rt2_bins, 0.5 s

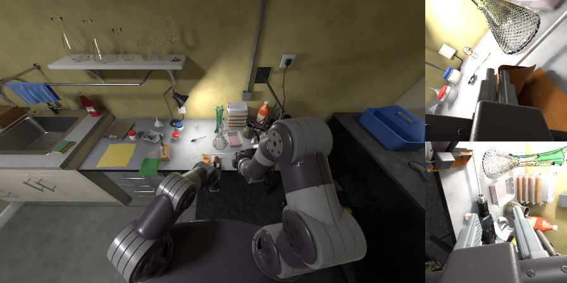R 457 -127 1077, 78 12 -61, 61 9 79, 44. L 594 -12 875, 99 0 -17, -14 -50 -86, 7. Base. Head 0 48. Camera 22 -1 1685, 67 0 -74, 0 -100 0

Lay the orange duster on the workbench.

0 128 128 128 128 128 128 137 122 120 112 191 130 117 237 128 128 128 128 128
